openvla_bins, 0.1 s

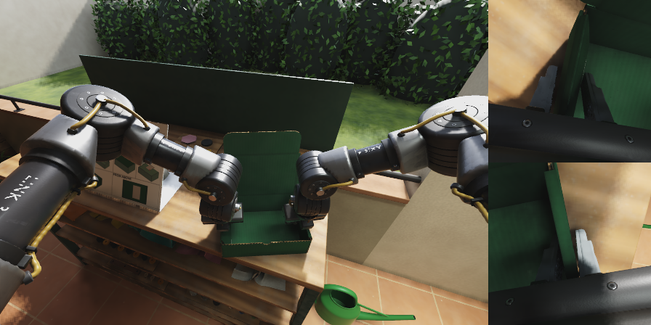R 177 186 684, 9 48 87, 99 -14 -3, 17. L -60 182 668, -2 43 90, 100 -4 4, 31. Base. Head 3 39. Camera 1457, 0 -78 -63

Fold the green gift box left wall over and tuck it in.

128 128 128 128 128 128 38 128 128 128 128 128 128 3 128 128 128 128 128
